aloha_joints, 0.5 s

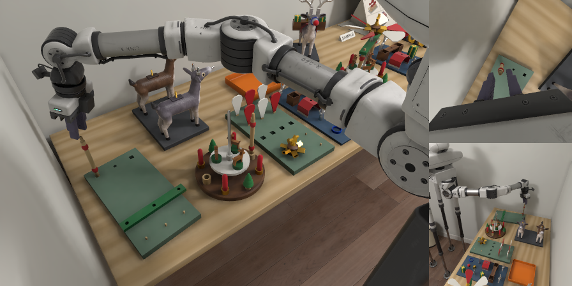R joints -16 96 -95 58 -85 78 15, 730 512 188, 10 18 -98, 86 -51 0, 26. Torso joints 672. Base. Camera 43 370 679, 71 -22 -67, -33 -94 -4
[-0.288, 1.673, -1.650, 1.006, -1.491, 1.356, 0.258, 0.24, 0.672, 0.000, 0.000, 0.000]

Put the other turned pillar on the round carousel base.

[-0.289, 1.625, -1.673, 1.006, -1.508, 1.320, 0.259, 0.24, 0.672, 0.000, 0.000, 0.000]
